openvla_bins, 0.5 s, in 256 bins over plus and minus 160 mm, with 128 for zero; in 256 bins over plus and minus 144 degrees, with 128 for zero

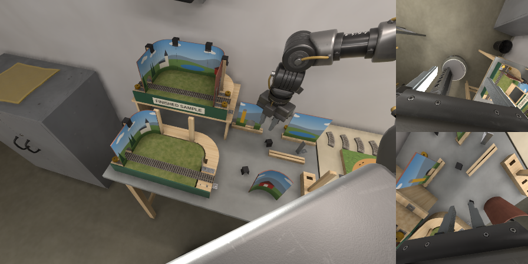R 258 -30 713, -1 62 78, 67 59 -46, 31. L -478 145 228, 1 61 79, 21 -77 60, 110. Base. Head -23 52. Camera 767, 0 -62 -79

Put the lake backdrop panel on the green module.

227 102 157 128 145 150 71 128 128 128 128 128 128 255 128 128 128 128 128
